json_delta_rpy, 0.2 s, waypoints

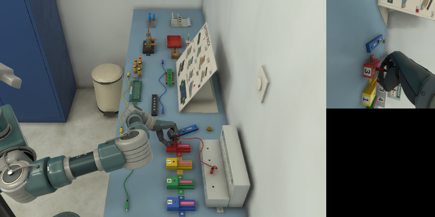R 631 -139 42, 12 -72 -68, 99 14 3, 0, tips 16 38 104, 18 58 108, 6 45 63, -10 42 57, -22 41 52. Base. Camera 138 -803 1040, 39 61 -69, 84 -54 1

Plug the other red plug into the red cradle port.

{"arm": {"position": {"x": 1.5, "y": 1.0, "z": -0.2}, "rotation": {"roll": -0.2, "pitch": 0.2, "yaw": 0.1}, "grip": 0.08, "thumb": {"thumb_x": 2.0, "thumb_y": -10.0, "thumb_z": 2.0}, "index": {"index_x": -1.0, "index_y": 8.0, "index_z": -1.0}, "middle": {"middle_x": 0.0, "middle_y": 0.0, "middle_z": 8.0}, "ring": {"ring_x": 0.0, "ring_y": -2.0, "ring_z": 6.0}, "little": {"little_x": 1.0, "little_y": -2.0, "little_z": 7.0}}}
